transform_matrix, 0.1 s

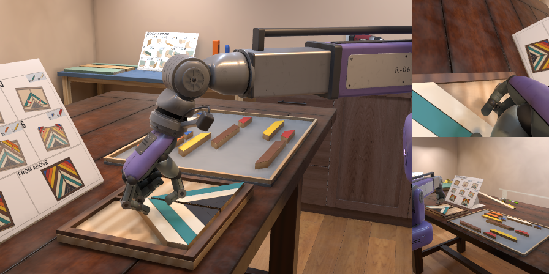R 545 448 47, -18 -19 -96, 72 64 -26, 10, tips 17 26 104, 18 69 106, 7 33 71, -8 28 65, -17 30 56. Base. Camera 210 1158 392, 32 -91 -27, -94 -34 1
matrix: -0.671 0.718 -0.184 0.545 0.741 0.644 -0.190 0.448 -0.018 -0.264 -0.964 0.047; gripper: 0.010; thumb: 0.017 0.026 0.104; index: 0.018 0.069 0.106; middle: 0.007 0.033 0.071; ring: -0.008 0.028 0.065; little: -0.017 0.030 0.056
base: 0.000 0.000 0.000

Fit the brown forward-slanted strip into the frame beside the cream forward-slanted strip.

matrix: -0.652 0.734 -0.190 0.548 0.758 0.625 -0.187 0.430 -0.019 -0.265 -0.964 0.056; gripper: 0.020; thumb: 0.017 0.020 0.105; index: 0.017 0.077 0.106; middle: 0.007 0.034 0.079; ring: -0.009 0.030 0.074; little: -0.017 0.031 0.064
